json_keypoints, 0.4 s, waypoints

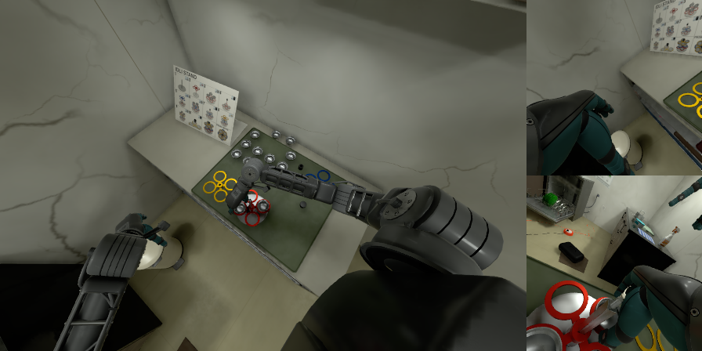R 433 -155 907, 0 2 -100, 14 99 2, 43, tips 15 7 124, 15 86 125, 6 44 74, -10 40 65. L 526 102 1107, 0 0 -100, -100 0 0, 96, tips 15 12 123, 21 -106 124, 4 -106 125, -13 -107 122. Base. Camera 201 -48 1673, 29 -35 -89, -76 -65 0
{"right": {"points": [433.0, -156.9, 1027.2, 428.9, -185.8, 906.6, 437.5, -123.6, 907.8], "thumb": [15.1, 6.9, 124.3], "index": [14.8, 85.7, 125.4], "middle": [6.5, 43.7, 73.6], "ring": [-9.8, 40.1, 65.4]}, "left": {"points": [526.5, 102.3, 1226.8, 468.4, 102.4, 1106.8, 584.4, 102.4, 1106.8], "thumb": [15.0, 12.0, 123.1], "index": [21.1, -105.6, 124.2], "middle": [4.0, -106.2, 125.3], "ring": [-12.6, -106.9, 121.5]}, "base": [0.0, 0.0, 0.000]}

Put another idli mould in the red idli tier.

{"right": {"points": [518.1, -279.4, 1039.6, 500.9, -304.9, 919.3, 536.1, -252.0, 919.9], "thumb": [15.1, 7.1, 124.3], "index": [14.8, 86.0, 125.4], "middle": [6.5, 43.8, 73.7]}, "left": {"points": [526.6, 102.3, 1226.8, 468.6, 102.2, 1106.8, 584.6, 102.3, 1106.8]}, "base": [-0.2, 0.0, 0.000]}
